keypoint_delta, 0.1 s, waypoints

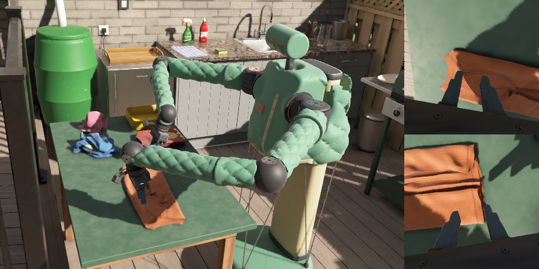R -176 974 1778, -31 94 -14, -41 0 91, 40. L -171 947 1353, 16 99 7, -41 0 91, 30. Base. Camera 1856, 3 44 90, 100 -7 0

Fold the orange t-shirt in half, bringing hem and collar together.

R503503499501500501501500501 L470498568497499504501499495 B500500500
